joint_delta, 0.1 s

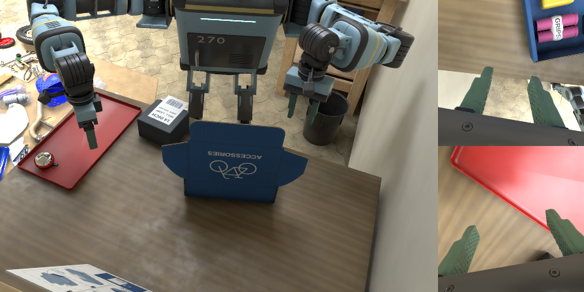R joints 135 57 -106 93 -82 88 -81, 539 -367 116, 3 -1 -100, -90 -43 -2, 84. L joints 124 41 -74 102 92 -104 34, 520 198 203, 14 -1 -99, -45 -89 -5, 44. Torso joints 400. Base. Camera 1291 -36 906, -68 2 -73, -2 100 5

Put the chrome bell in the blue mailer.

R496537502471469512391504 L499500499500500500500500
